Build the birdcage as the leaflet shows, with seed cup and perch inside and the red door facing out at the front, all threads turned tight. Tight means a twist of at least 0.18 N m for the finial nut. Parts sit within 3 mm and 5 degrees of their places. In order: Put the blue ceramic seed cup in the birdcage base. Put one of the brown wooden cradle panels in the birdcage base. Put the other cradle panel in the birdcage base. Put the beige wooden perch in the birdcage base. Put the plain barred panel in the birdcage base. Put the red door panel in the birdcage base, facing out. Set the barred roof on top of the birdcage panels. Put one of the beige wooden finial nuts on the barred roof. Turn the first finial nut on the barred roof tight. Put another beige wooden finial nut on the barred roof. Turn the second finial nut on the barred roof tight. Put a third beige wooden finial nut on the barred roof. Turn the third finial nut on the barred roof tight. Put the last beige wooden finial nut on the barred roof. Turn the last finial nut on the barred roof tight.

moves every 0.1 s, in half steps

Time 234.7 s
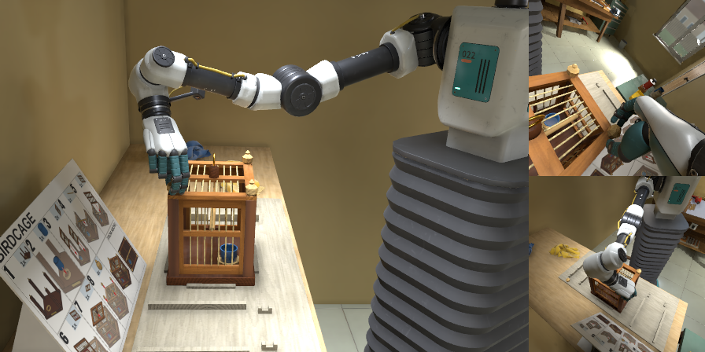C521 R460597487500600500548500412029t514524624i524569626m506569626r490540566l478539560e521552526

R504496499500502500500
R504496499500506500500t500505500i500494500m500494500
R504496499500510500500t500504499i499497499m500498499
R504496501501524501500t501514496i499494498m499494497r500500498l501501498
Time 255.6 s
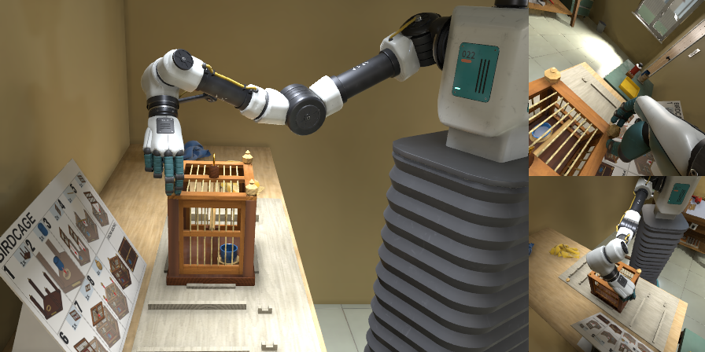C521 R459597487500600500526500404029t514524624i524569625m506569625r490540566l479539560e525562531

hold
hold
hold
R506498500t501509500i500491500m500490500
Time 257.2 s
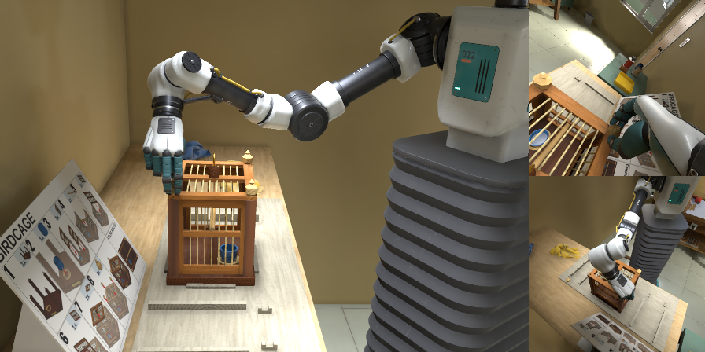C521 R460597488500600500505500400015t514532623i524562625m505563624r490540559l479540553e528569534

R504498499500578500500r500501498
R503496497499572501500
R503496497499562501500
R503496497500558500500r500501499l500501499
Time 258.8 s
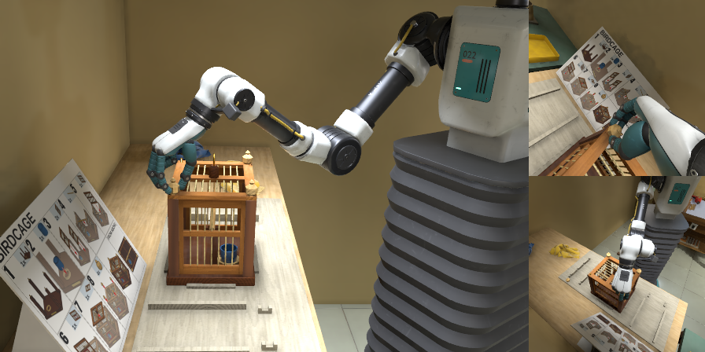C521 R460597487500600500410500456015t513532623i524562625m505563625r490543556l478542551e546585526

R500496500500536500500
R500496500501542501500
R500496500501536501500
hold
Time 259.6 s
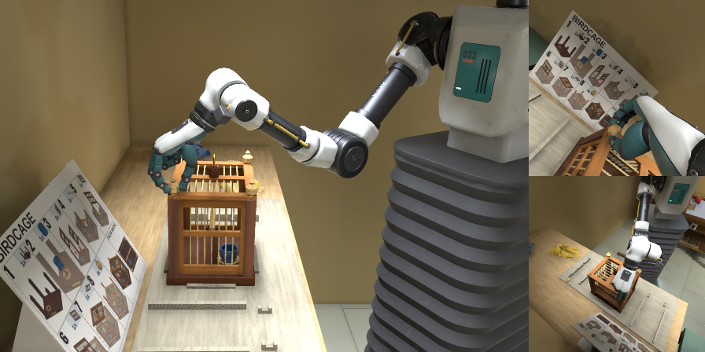C521 R460597487500600500402500481015t512532623i524561624m505563625r490543556l478542551e548585521

R501496501500546500500
R500496500500538500500
hold
R501496501501504501500t511532485
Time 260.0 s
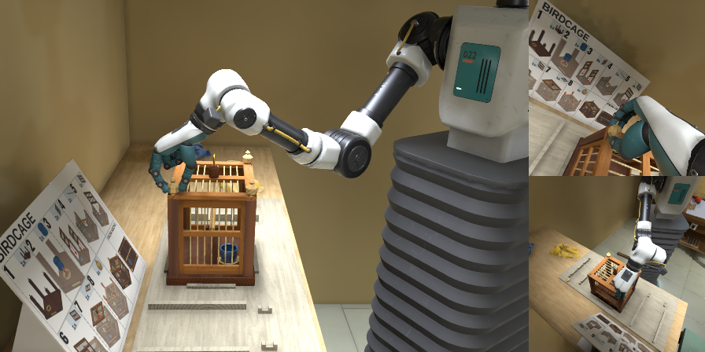C521 R460597487500600500400500502015t511532623i524561624m505563625r490543556l478542551e549584517

hold
hold
hold
R501496501501502499500t507517495i498492498m500492497
R501496501500504500500t500499500i500499500m500499500
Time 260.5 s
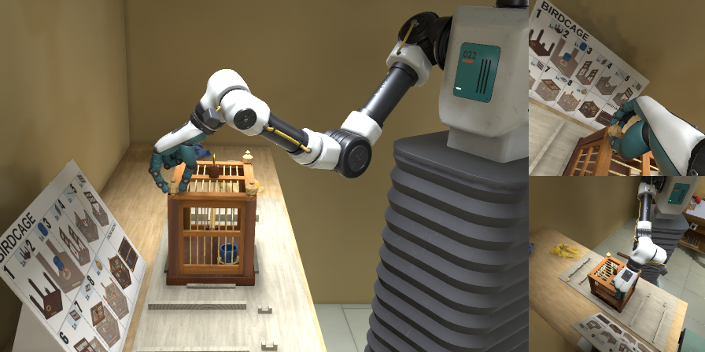C521 R460597487500600500400500503016t511532623i524562625m505563625r490543556l478542551e549584516

R501496501500506500500t500498500i500502500m500502500
R503496503500508500500t500497500i500504500m500504500
R503496503500514500500t502495500i500506500m500506500r500499502l500499501
R504496501500526500500t503495500i499507500m501504500r501497503l501498505
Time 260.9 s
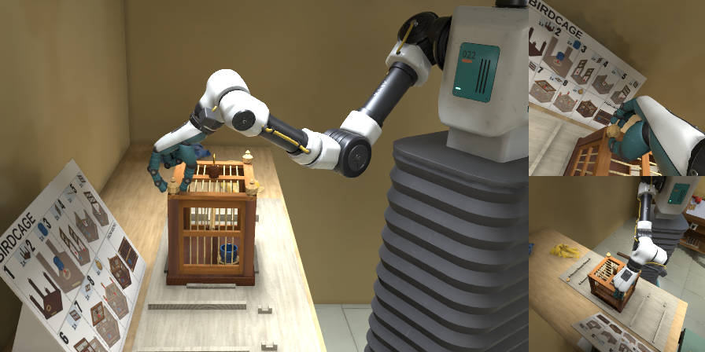C521 R459597488500600500401500511026t512526623i524567625m505568625r490542557l478541551e549583516

R504496499500556500500t503496501i499503501r500498506l500499504
R503496497500578500500t502499501r500499504l501498504
R503494497501560501500l500499504
R501494499501528501500r500500502l501499504
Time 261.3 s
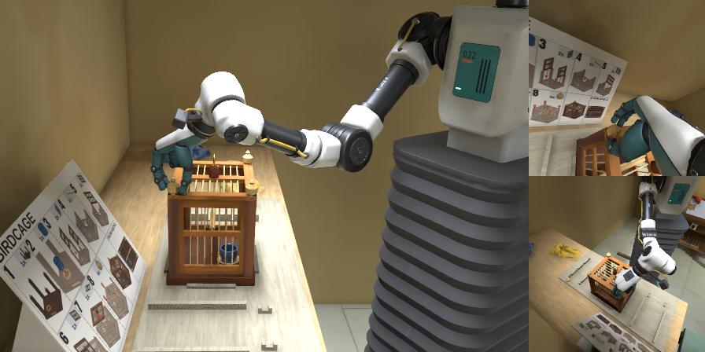C521 R460597487500600500413500549030t514524624i523569626m506569625r490540562l478539557e548578509

Rr500500502l500500503
Rr500500502
R504496501r500500502
R504498499t501512500i500488500m500489501r500500503
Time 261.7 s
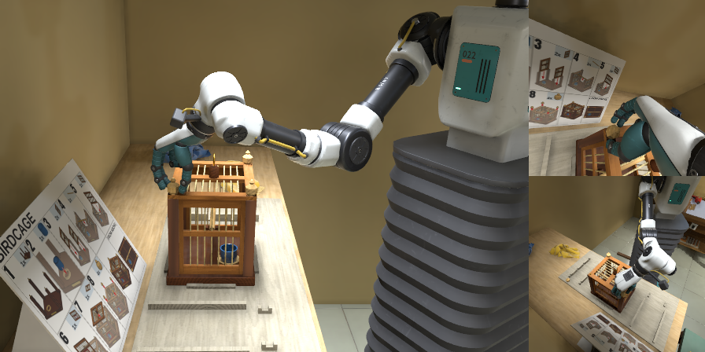C521 R460597488500600500414500550029t514525624i523568626m506569625r490540564l478539559e548578509

Rr500500502
R503498497t500510500i500492499m500493500
Rt501508498i499494498m500496498
R503500497t503522492i498488495m499490494r500500498l501500498
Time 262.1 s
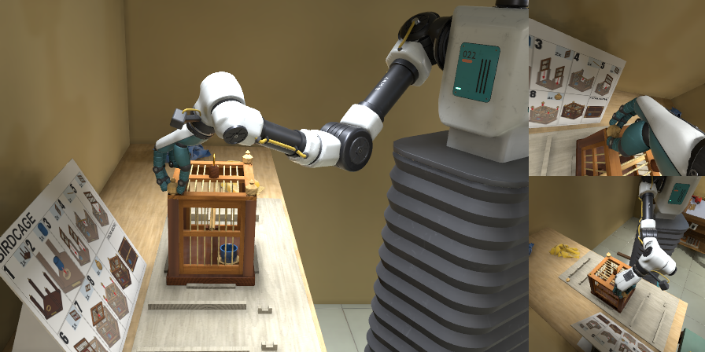C521 R460597487500600500414500550018t515529625i524562626m506563626r490540566l478539559e548577509

Rt504533485i497482493m499484492r500500497
Rt505536483i496481492m499483491r500500497l501501497
R503500500t505536483i496481492r500500497
R500500500500504500500i496480492r500500497l501500498
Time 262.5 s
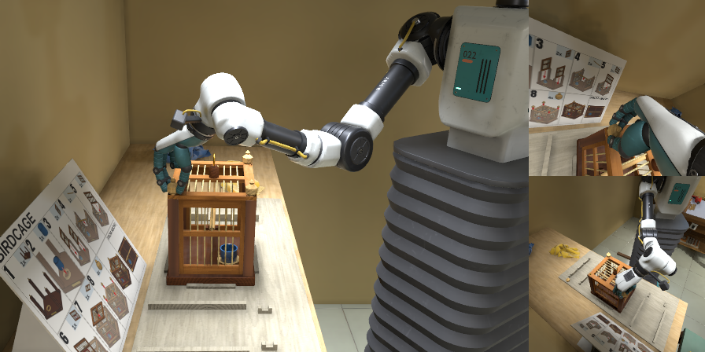C521 R460597487500600500414500550014t515532624i525561626m504561625r490540562l479540556e548578509

R501498501500508500500t505535483r500500497l500500498
R500498500500518500500
R500498500500528500500r500501497l500500498
R500498500500536500500
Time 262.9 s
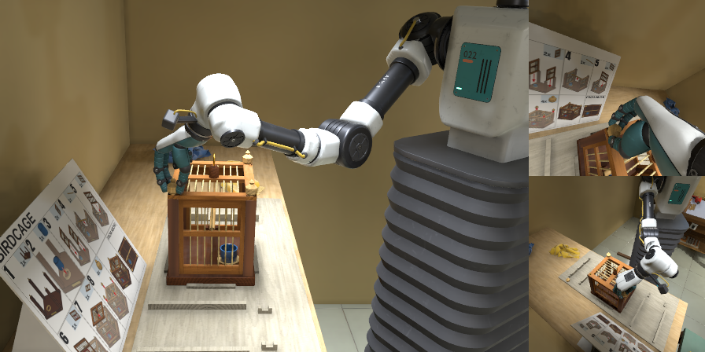C521 R460597487500600500422500562013t513532624i526560626m504561625r490541559l479540554e547575507

R501498501500540500500r500501497l500501498
R501498501501534501500
hold
Rt512535483i494482492m501483492r499501499l500501499
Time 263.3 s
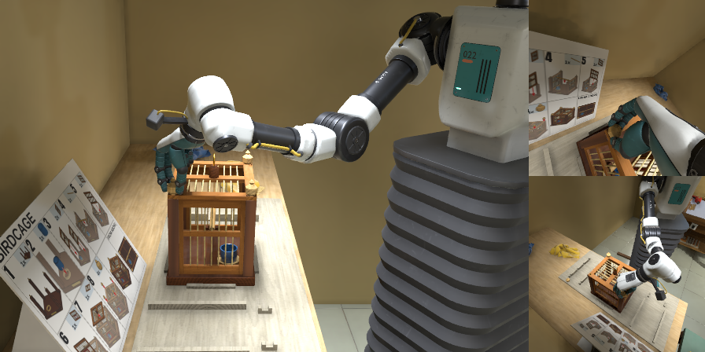C521 R459597487499600501434499575013t509533623i526559625m504562625r490541557l478541552e544571505

hold
hold
Rt507519494i498490496m500491496
R503498503501500499500t500501500i501500500m499500500r501500500
Rt500498500i501502500m499502500
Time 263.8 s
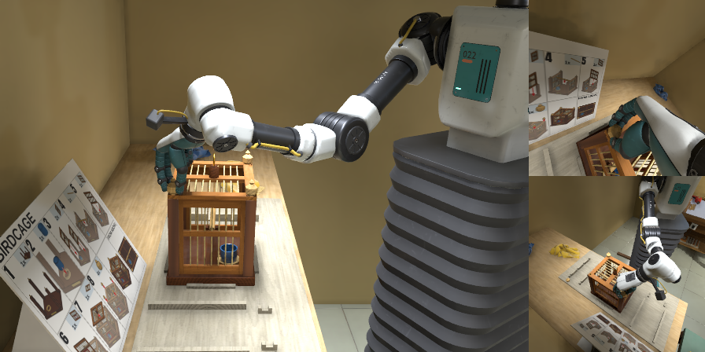C521 R459597487500600501434499575015t509531624i525560625m505562625r490542556l478542551e544571505

R503496503500498500500t500497500i500504500m499504500
R504496501t502491500i500511500m500511500r500499502l500499502
R503492500500498500500t505489500i499514499m501510500r500497503
R504472499500500500500t505492500i499509500m502505500r499499506l501498506
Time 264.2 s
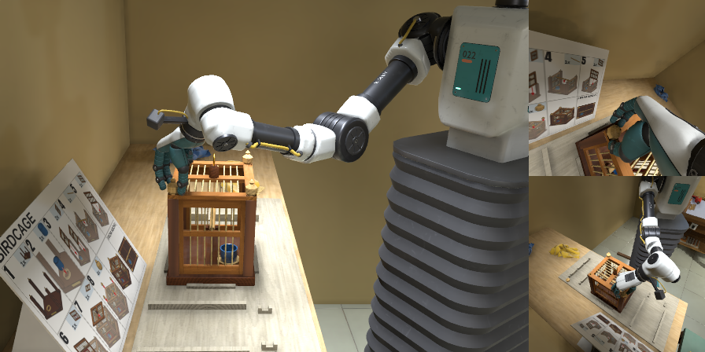C521 R459597488500600501433499574034t511522624i525571625m505572625r491540558l478541553e544571505

R503450503499502499500t504498500i498502500l500499504
R498438516497502497500r500500503l500500503
R491442534496500496500r500500502l500500502
R480460556497498494500r500500502
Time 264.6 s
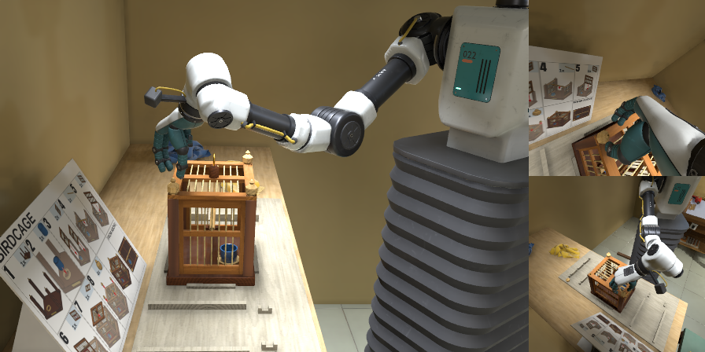C521 R458587490502600499434502575038t515520624i524573625m506573625r490540563l478540557e541568506

R472478575494496494500t500501500r500500502
R465496593494496494500r500500502l501500501
R462510601496496496500
R462518604496494496500
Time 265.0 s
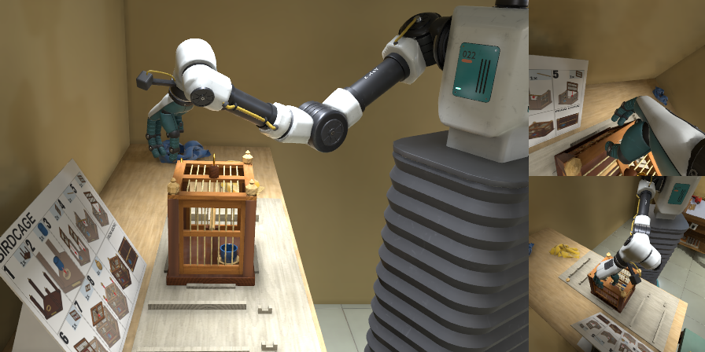C521 R451586508506600496432507573037t515521624i524573625m506572625r490540565l479540559e534569518

R463522606494494497500l500499501
R468526607496494499500
R472530606494494500500
R476534604494492500500
